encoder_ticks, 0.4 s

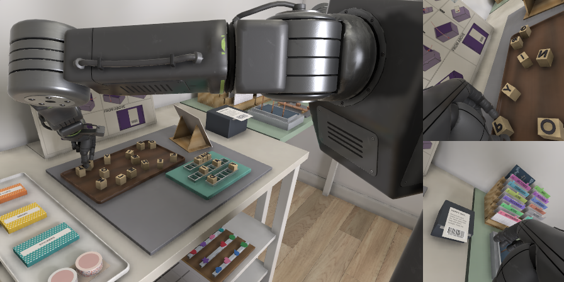R joints 107 43 -107 111 63 -68 76, 553 -134 1050, 0 0 -100, 100 0 0, 81, tips 13 -10 103, 18 89 104, 3 90 105, -11 90 102, -24 88 86. L joints 77 70 -109 75 118 -24 -34, 536 455 840, 0 0 -100, -94 34 0, 14, tips 13 -21 105, 12 -58 105, 5 -36 62, -8 -33 56, -18 -33 50. Torso joints 750. Base. Camera -247 459 1275, 82 -37 -43, -37 -92 9
3264,2532,826,3307,2768,1278,2912,81,13,-10,103,18,89,104,3,90,105,-11,90,102,-24,88,86,2919,2843,807,2897,3389,1776,1659,14,13,-21,105,12,-58,105,5,-36,62,-8,-33,56,-18,-33,50,750,0,0,2048

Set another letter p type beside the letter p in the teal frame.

3264,2532,826,3308,2768,1277,2912,81,13,-10,103,18,89,104,3,90,105,-11,90,102,-24,88,86,2907,2837,812,2889,3397,1783,1648,12,13,-24,105,12,-55,105,5,-37,62,-8,-34,56,-17,-32,50,750,0,0,2048
